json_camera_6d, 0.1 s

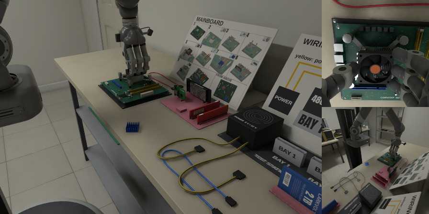R -115 -167 1061, 4 89 46, 52 37 -77, 53, tips 0 -39 175, 30 36 178, 0 37 178, -30 35 178. Camera 434, -2 -88 -47
{"arm": {"position": [-0.115, -0.167, 1.061], "rotation": [0.854, -0.270, 0.445, 0.519, 0.374, -0.769], "gripper": 0.053, "thumb": [0.000, -0.039, 0.175], "index": [0.030, 0.036, 0.178], "middle": [0.000, 0.037, 0.178], "ring": [-0.030, 0.035, 0.178]}}

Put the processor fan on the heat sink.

{"arm": {"position": [-0.114, -0.161, 1.064], "rotation": [0.854, -0.269, 0.445, 0.518, 0.375, -0.769], "gripper": 0.038, "thumb": [0.000, -0.008, 0.166], "index": [0.030, 0.019, 0.174], "middle": [0.000, 0.019, 0.174], "ring": [-0.030, 0.019, 0.174]}}
